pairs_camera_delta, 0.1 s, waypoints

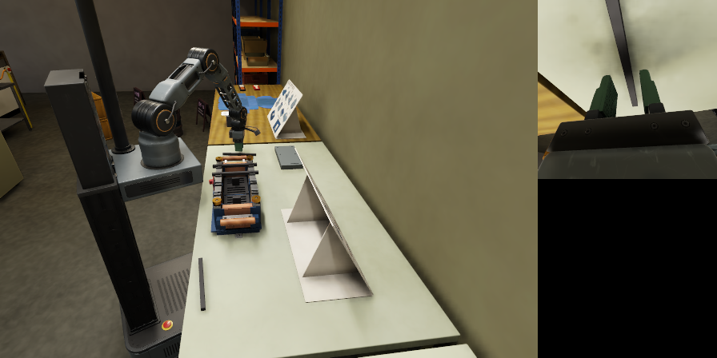R -158 -169 1524, -2 86 51, -2 51 -86, 34. Base. Camera 682, 2 -86 -51

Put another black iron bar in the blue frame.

position x=+1 y=+10 z=+6 rotation rx=+0.0 ry=-0.2 rz=+0.4 | base forward=+1 left=+0 turn_left=+0.0
